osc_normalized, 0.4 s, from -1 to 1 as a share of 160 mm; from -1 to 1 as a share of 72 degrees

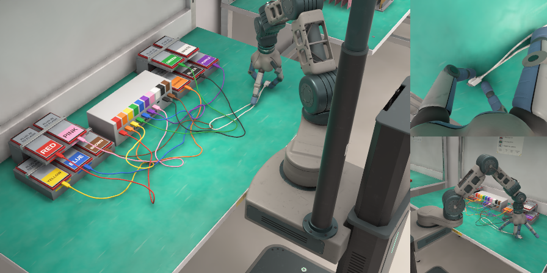R 437 -420 20, 3 -14 -99, 98 18 0, 24, tips 0 -21 158, 124 0 138, 0 21 158, -124 0 138. Base. Camera -368 1107 1201, 44 -63 -64, -82 -58 0

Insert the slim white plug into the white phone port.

[0.000, 0.000, -0.004, 0.000, 0.000, 0.000, 0.84, 0.000, 0.038, 0.001, 0.000, 0.000, 0.000, 0.000, -0.030, 0.000, 0.000, 0.000, 0.000, 0.000, 0.000, 0.000]
